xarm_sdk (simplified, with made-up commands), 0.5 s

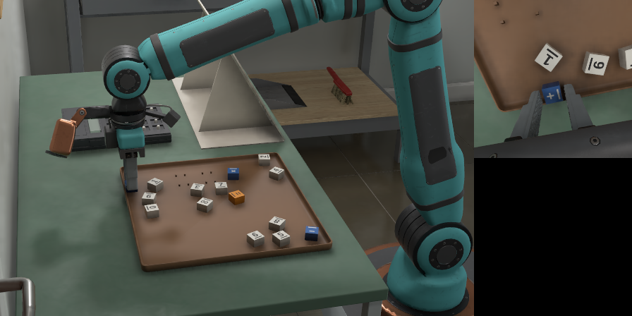R 729 -7 30, 0 0 -100, -3 100 0, 31. Base. Camera 821 1364 791, -19 -86 -46, -98 21 2
arm.set_servo_cartesian([729.5, -6.6, 29.8, 179.9, 0.1, -178.2])
arm.set_gripper_position(239)
base.move(0.0, 0.0, 0.0)

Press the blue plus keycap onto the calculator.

arm.set_servo_cartesian([729.4, -7.5, 29.5, 179.9, 0.1, -178.2])
arm.set_gripper_position(0)
